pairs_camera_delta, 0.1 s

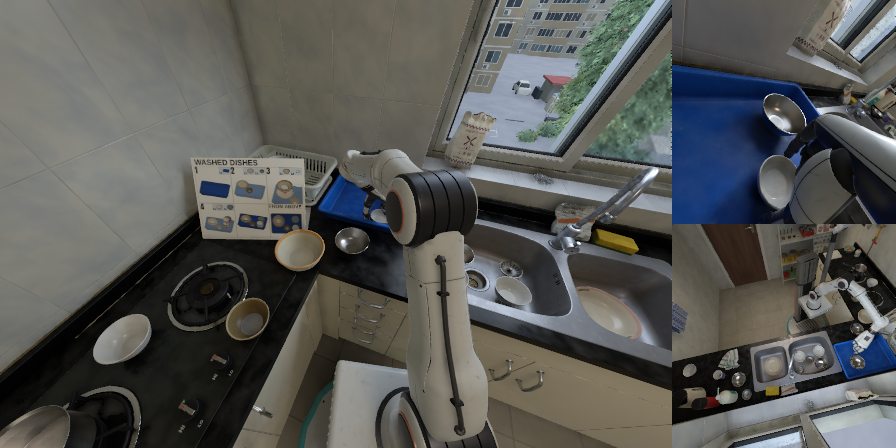R 183 -36 915, 0 71 71, 96 -18 19, 65, tips 22 7 177, 21 125 178, 9 62 105, -14 57 94, -30 56 85. Base. Camera 1480, 0 -70 -71

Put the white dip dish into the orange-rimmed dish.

position x=+0 y=+0 z=+0 grip=-9 thumb thumb_x=+0 thumb_y=+6 thumb_z=+0 index index_x=+0 index_y=-7 index_z=+0 middle middle_x=+0 middle_y=+0 middle_z=+1 ring ring_x=+0 ring_y=+0 ring_z=+0 little little_x=+0 little_y=+0 little_z=+0 | base forward=+0 left=+0 turn_left=+0.0
